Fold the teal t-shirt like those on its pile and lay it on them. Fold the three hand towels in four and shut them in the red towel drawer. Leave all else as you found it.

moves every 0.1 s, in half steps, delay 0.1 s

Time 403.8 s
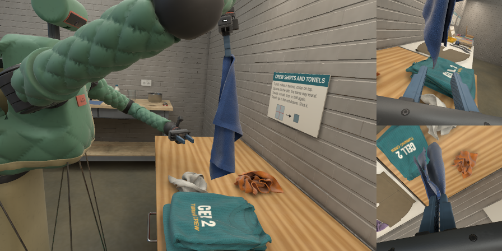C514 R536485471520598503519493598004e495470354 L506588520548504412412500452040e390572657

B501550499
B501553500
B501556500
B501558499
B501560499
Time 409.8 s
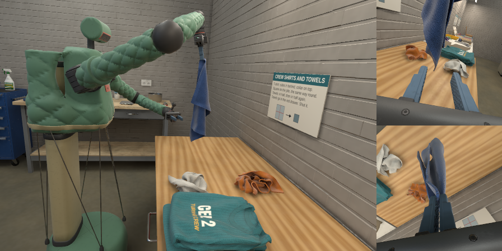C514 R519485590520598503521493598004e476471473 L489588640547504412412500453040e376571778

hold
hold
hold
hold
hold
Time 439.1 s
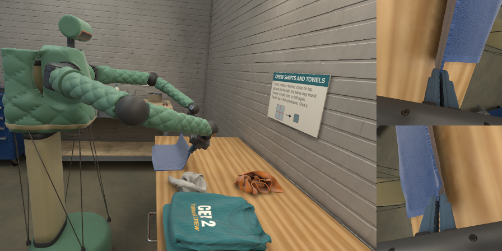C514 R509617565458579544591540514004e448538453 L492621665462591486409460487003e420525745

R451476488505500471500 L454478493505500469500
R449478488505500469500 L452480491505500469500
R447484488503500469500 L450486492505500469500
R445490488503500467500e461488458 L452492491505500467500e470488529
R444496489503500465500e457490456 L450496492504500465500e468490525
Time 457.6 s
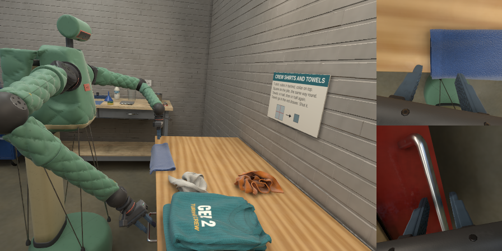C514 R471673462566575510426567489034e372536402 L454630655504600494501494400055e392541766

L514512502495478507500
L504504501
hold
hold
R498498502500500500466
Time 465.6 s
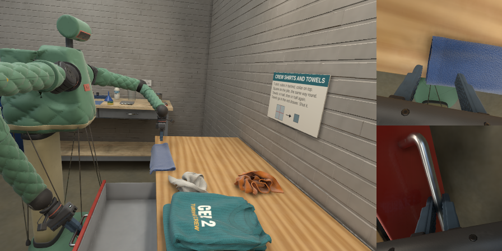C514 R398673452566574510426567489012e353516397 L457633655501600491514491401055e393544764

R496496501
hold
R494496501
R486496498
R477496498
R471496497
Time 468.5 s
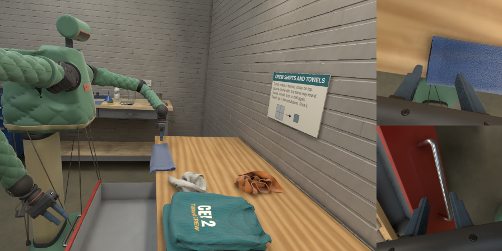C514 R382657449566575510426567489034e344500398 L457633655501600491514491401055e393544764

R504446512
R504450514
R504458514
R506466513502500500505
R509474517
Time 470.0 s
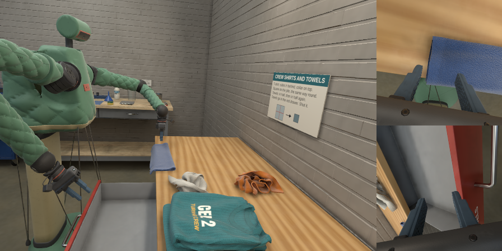C514 R400638467565574519427567489043e339486401 L457633656501600491514491401055e393544764

R560490547504498499504 L498514500496500499500
R565492550504496499500 L498518500
R569492552504496501500 L498520502
R571492553504496501500 L498524500498500500500
R574492555504496499503 L498526500496500499500
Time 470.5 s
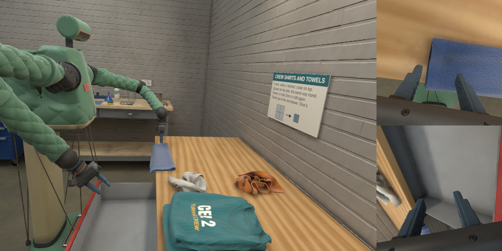C514 R417636479563574523426567489047e346494399 L457638655502599489514489402055e392547764

R578494558504496499500 L496526501e501512496
R576494555504498499500 L496524503498500498500e503508495
R546496535502498500500 L498514500
R517498516
hold
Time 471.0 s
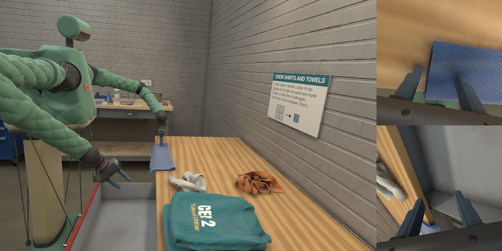C514 R434636491562573527426567489050e355507398 L457644655502599487514486402055e392549764

hold
hold
hold
hold
R498498498 L500500502
hold
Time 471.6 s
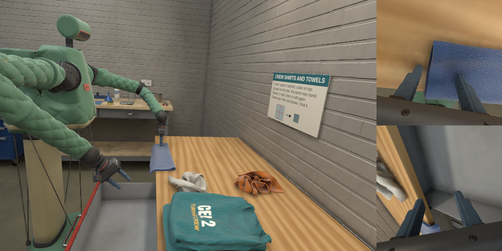C514 R434636491562573527426567489050e355507398 L457644655502599487514486402055e392549764

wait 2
L498500500
L498502500498498500492
L498502500500500500500
L498502498502500500484
L499502496
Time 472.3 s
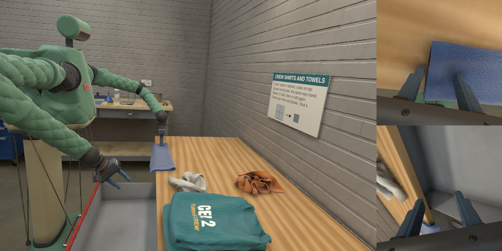C514 R434636491563573527427567489050e355507398 L457644655502599487515486402048e392549764

L499502496502500500490
L499502494502500500490
L499502494502500502490
L499502492502500502500
L498502490502500500490
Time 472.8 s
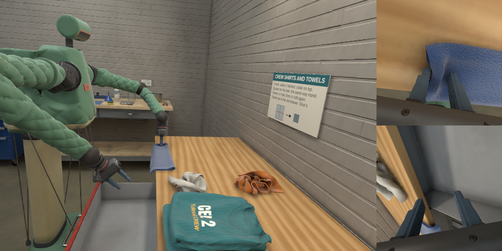C514 R434636491563573527427567489050e355507398 L458644654502599489515488402029e394550762

L499502494502500500494
L499502494502500500490
L497504496504500501500
L498504498504500501493
L498504498502500500493
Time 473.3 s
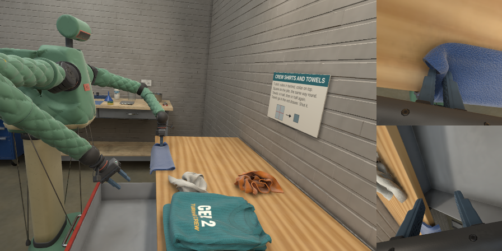C514 R434636491563573527427567489050e355507398 L458644652502600490515490402013e396550761

L498506500500500500494
L496506501500500500494
L496506501500500500494
hold
hold
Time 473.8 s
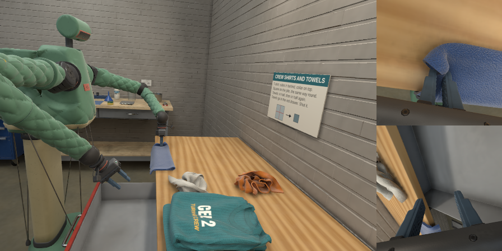C514 R434636491563573527426567489050e355507398 L458644652501600491515491402011e396550761

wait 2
L497488496492502499500
L499472494484502499500
L499460494479500497495
L497456494479500495500e475486520
L499454494479500495500
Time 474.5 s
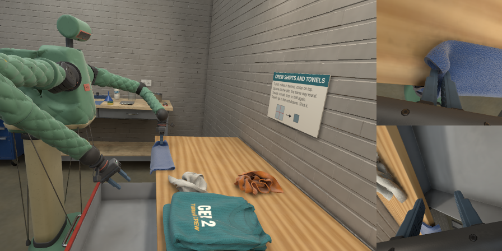C514 R434636491562573527426567489050e355507398 L458638651503598480515480403008e392549763

L499456494481500497500
L499472496488500498500
L500488498
L498498500
hold
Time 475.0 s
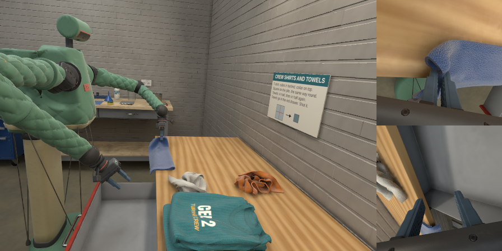C514 R434636491563573527426567489050e355507398 L458631649505595470514470406007e387547767

hold
hold
L496498501498500500500
hold
hold
L496498503
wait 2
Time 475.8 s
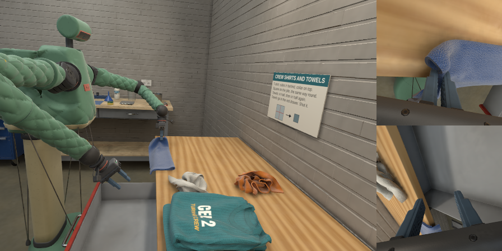C514 R434636491562573527426567489050e355507398 L458631649505595469514469406007e387547767

L498498500
hold
L499484496494500499500
L500458488486500498500
L500440478479500495500
L502434473475500496500
L501440469481502497500e502492500
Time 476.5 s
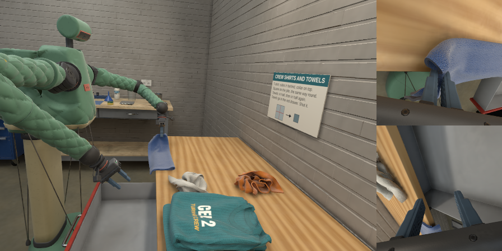C514 R434636491563573527427567489050e355507398 L458623646506591460514459410007e384546769

L505442467e523484490
L506446463
L506448459500500500500
L503450455502500502500
L503454453
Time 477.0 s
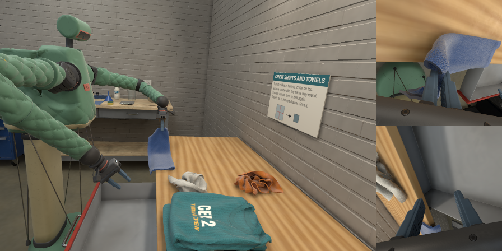C514 R434636491562573527426567489050e355507398 L460609636507589455513455412007e389542767

L504458451508500501500
L506462448516500501500
L507462444523500502500e591468437
L507466442525500504500e596460428
L507472440525500504500
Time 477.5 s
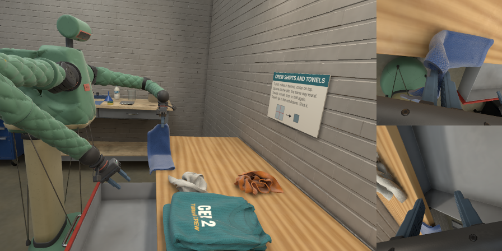C514 R434636491562573527426567489050e355507398 L462599622505594467514467407007e405537757

L507478440525500504500
L506486438527500504500
L507494440529500503500
L506498438529500503500
L506498438529500503500
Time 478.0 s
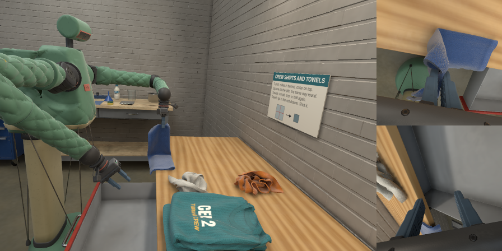C514 R434636491563573527426567489050e355507398 L465596606501600491515490402007e428529735

L506498438529500503500e572470383
L506498436529500503500
L506500438529500503500
L507506440527502504500
L507514442527502504500
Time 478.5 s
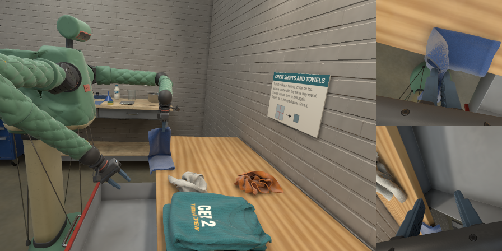C514 R434636490563573527426567489050e354507398 L467597589497599516515516402007e445523706

L505524442527500504500
L505532444527500504500
L506536446529500503500
L504536451527500502500e521494377
L503538455523500502500e517472376
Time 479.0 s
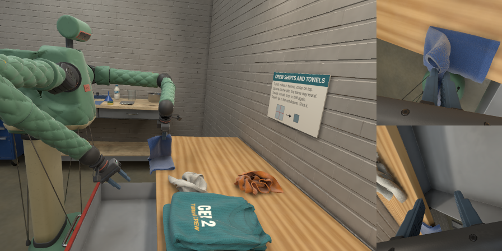C514 R434636491563573527426567489050e354507398 L469605574493592540513540409007e454524677

L506540459520500501500e510488385
L504548461521500503500e504524396
Re500508500 L504548463521500503500
L503554467521502503500
L500546476516502501500
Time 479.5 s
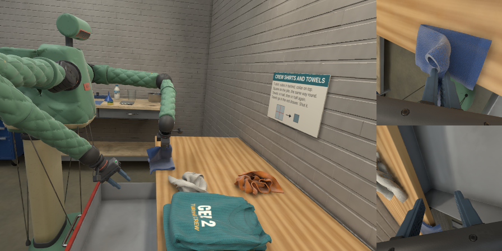C514 R434636490562573527426567489050e355506398 L471618563491582556512557419006e457523650

L500516488
hold
hold
hold
hold
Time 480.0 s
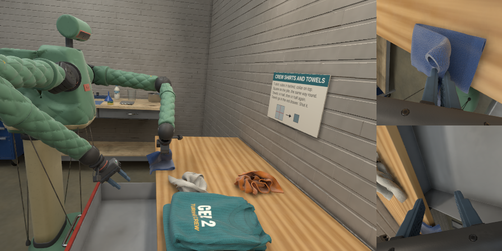C514 R434636491563573527427567489050e354507398 L471622560491579561512561422006e456528642

L498498500
L498498500
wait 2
L498496502
L498496502502500500500
L500500500
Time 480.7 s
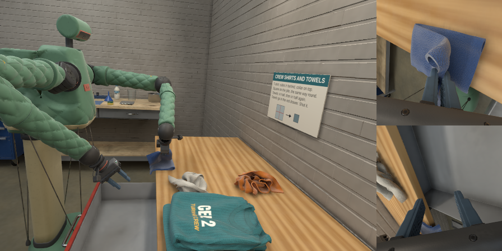C514 R434636491563573527427567489050e354507398 L471622560491579561511561422006e456528642

L503514495504500501500e495514470
L507528493506500501500e493524459
L509536491508500501500e492532449
L509536491508500501500e490534453
L505532493e491532459
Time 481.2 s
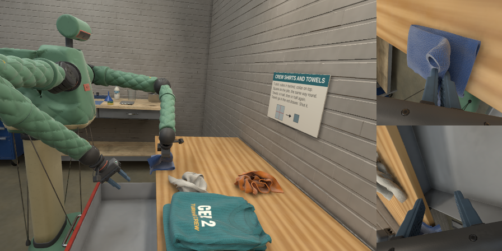C514 R434636490563573527426567489050e354507398 L473627559490577564511564424006e455531637

L505526495504500499500
L504526497
L502526498502500500500
L500514500
hold
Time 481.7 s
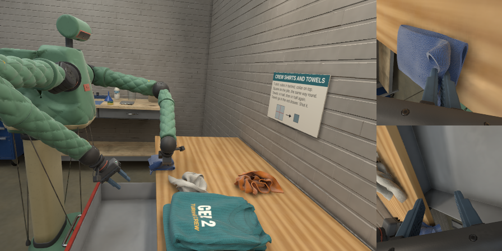C514 R434636491563573527427567489050e354507398 L475636557490574566511567426006e454537631

hold
hold
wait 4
L499498496
L500498490
L502498486
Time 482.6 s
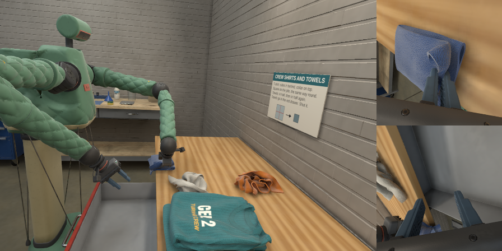C514 R434636491563573527427567489050e354507398 L475637556490574566511567426006e454538630

L502498486
L501498492
hold
hold
hold
L498496500500500500505
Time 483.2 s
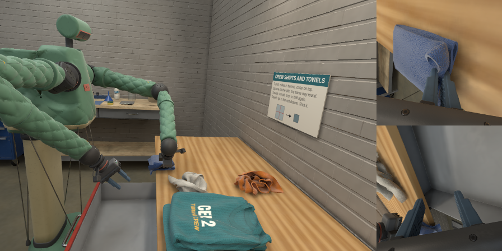C514 R434636491563573527427567489050e354507398 L476637553490574566511567426006e453539627

L498494500500500500516
L498494498
L498494498
L499494492
L501492484
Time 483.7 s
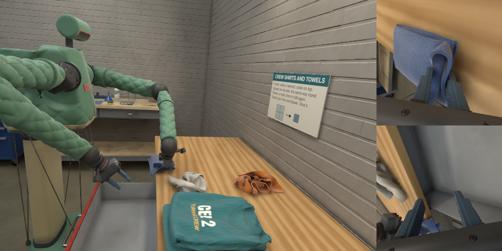C514 R434636491563573527426567489050e354507398 L476636552490574566511567426022e453539627

L502492473
L503492465e487508445
L502492461
L504492463
R498496502 L501492471
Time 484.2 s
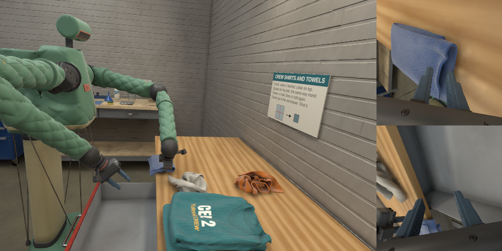C514 R434636490563573527427567489050e354507398 L477635544490574566511567427022e451539619

L501488482
L501482492491500497500
L497474496485500496500
L496464501481500497500
L494454499481500497500e509474531
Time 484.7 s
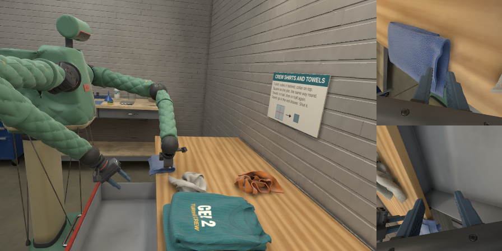C514 R434636491563573527427567489050e354507398 L478631540491579561512562422022e451538619

L496444499479500497500e511470531
L493442497481500497500e509472529
L494460501
L496484503496500501500
hold
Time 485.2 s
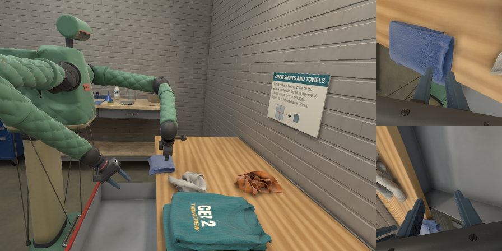C514 R434636491563573527427567489050e354507398 L477620539493586550513550415022e454529629

L498498500
L496498503498500500507
L494508511492500499500
L491520520485500496514
L491528522479500495500
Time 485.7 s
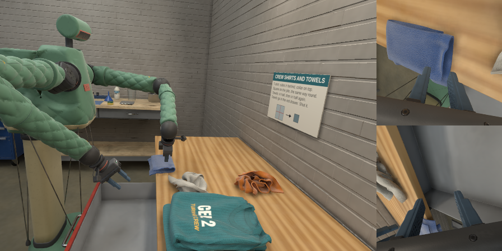C514 R434636490563573527427567489050e354507398 L477622540493588546513547413036e455530631

L491528520479500497507
L493528517479500497500
L494526511479500497507
L495526509479500497500e499524533
L495526507481500497500
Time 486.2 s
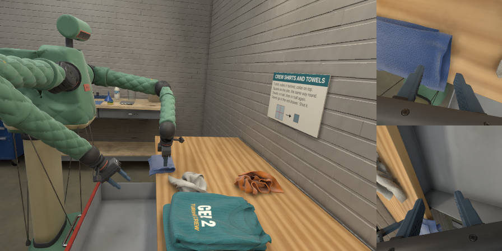C514 R434636491563573527426567489050e354507398 L475630544496596529514530405050e456535645

L497524505486500498500
L497524505490498500500
L497524505494500499500
L499524504496500499500
L498522502496500499500
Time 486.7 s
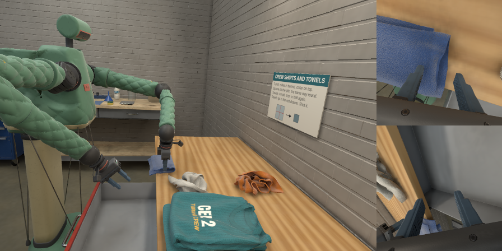C514 R434636491563573527426567489050e354507398 L475637545497598520514520403050e455540652

L498522502496500499500
L498522502496500499500
L498520502494500499500
hold
hold
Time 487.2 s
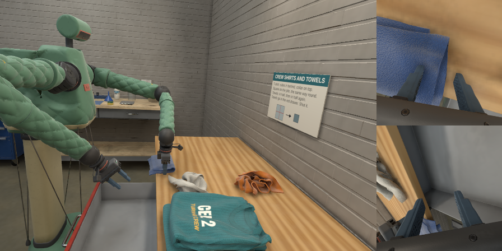C514 R434636491563573527427567489050e354507398 L475643546497599516515516402050e454545654

L498498500
hold
L498500500500500500494
L497500505502500500500
L497500507506500499488e500500478
L497500509506500501500e500498478
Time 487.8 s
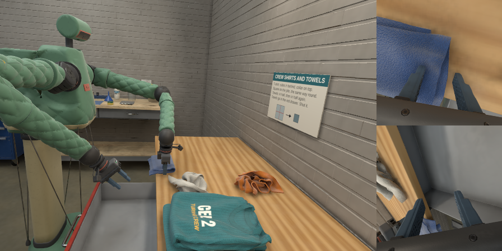C514 R434636491563573527427567489050e354507398 L475643546497599516515517402045e454545654

L497500509506500501490
L496500511504500501490
L496500511502500500490
L496498513502500500500
L496498513502500500494
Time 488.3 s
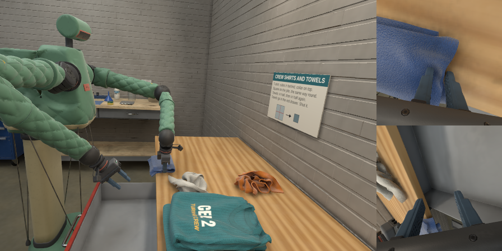C514 R434636491563573527427567489050e354507398 L475643547497598521515521403019e454544653

L496500513502500500500
L496500513502500500494
L498498511502500502500
L497500507502500502500
L497500505502500500500
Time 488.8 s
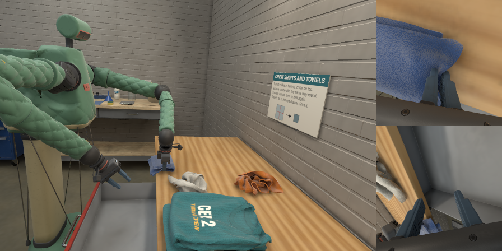C514 R434636491563573527427567489050e354507398 L474643550496597523514523404007e455543654

hold
hold
hold
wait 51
L498482512506500501500
L495466521514500502500
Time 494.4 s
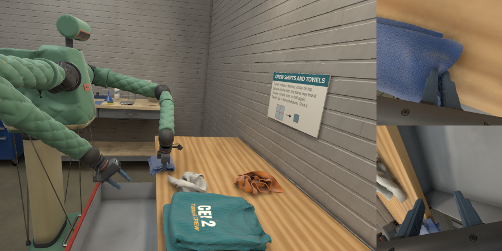C514 R434636491563573527427567489050e354507398 L474643550497597524514525404007e455543653

L494456525517500503500
L494454525519500503500e504470477
L496454525519500503500e504466475
L495458521516500501500
L496470515510500500500
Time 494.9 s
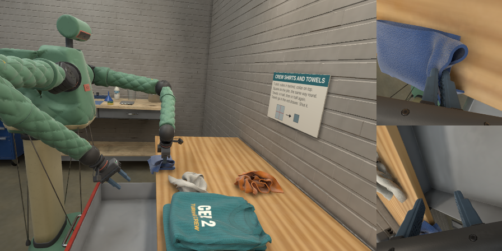C514 R434636491563573527427567489050e354507398 L474632556494592539513539409006e456535651

hold
hold
hold
hold
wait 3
L496466523498500500500
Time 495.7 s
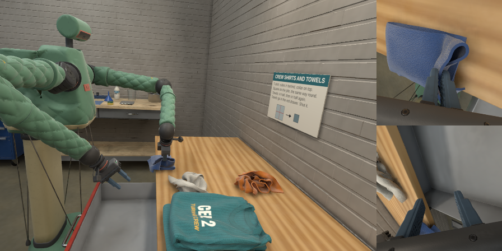C514 R434636491563573527426567489050e354507398 L473630557494591542513542410006e456532651

L493434544494500499500
L491418560492498499500
L488424563492500499500e497458571
L488434565492500499500e494460574
L490438564492500499500e490466579
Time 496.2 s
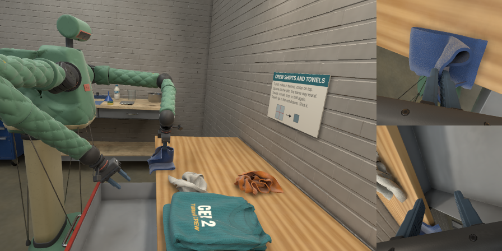C514 R434636491563573527427567489050e354507398 L472615569495593536513537408006e456524666

L489444569486498498500e483478596
L489450571477500498500e475486609
L488454577473500496500e466490619
L486458579473500496500e459496622
L486464577473500496500e453504621
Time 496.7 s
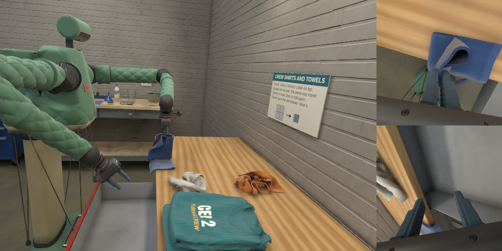C514 R434636491563573527427567489050e354507398 L469602588498598519514519403006e450516695

L486474579473500496500e446514618
L484494579473500498495e440526617
L485510583473500498500e431536614
L487518583473500496500e423538614
L487524581473500496500e419544604
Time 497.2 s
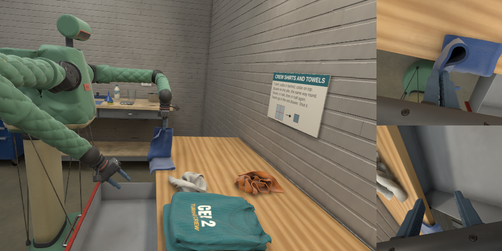C514 R434636491563573527427567489050e354507398 L466599608501600495514495401004e434519728

L488520565473500496500e423540591
L490514540477500496500
L496502513492500499500
L502490486509500503500
L506482459521500503500
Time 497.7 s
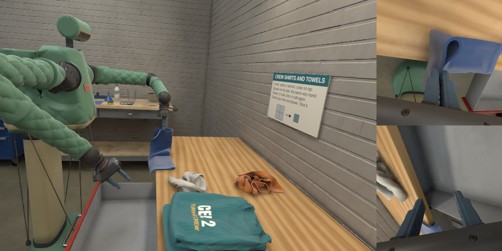C514 R433635491563573527427567489050e354507398 L464603619503598480514480403004e418527747

L507478444523500502500
L506478436523500502500e576468403
L506484438523500502500
L505494442527500504500
L505508444531500505500
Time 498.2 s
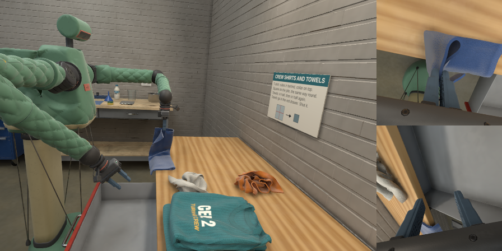C514 R434636491562573527426567489050e354507398 L467599604500600500515500401004e434519727

L507520442533500503500
L507530442533500503500
L505534442531500503500e551504364
L505538442531500505500e545506363
L507544440533500505500
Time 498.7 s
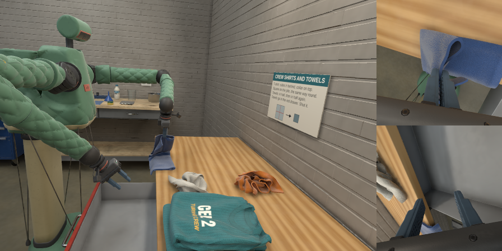C514 R434636490562573527426567489050e354507398 L469607589496596528514529405004e449517696

L508548438531500503500
L506560436531500503500
L507558442529500503500
L502538463518500501500
L500512488
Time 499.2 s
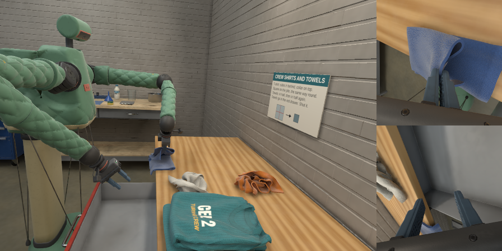C514 R434636490562573527426567489050e354507398 L471621573491584553513554417004e456525662

hold
L497496505500500500500
L496496503
hold
hold
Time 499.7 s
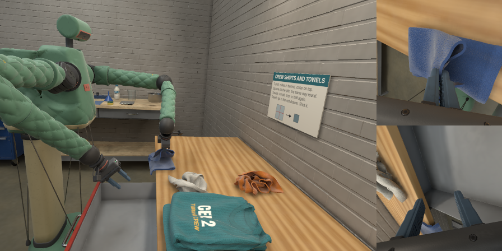C514 R434636491563573527427567489050e354507398 L471622572492584553513554417004e456526658

hold
hold
hold
hold
hold
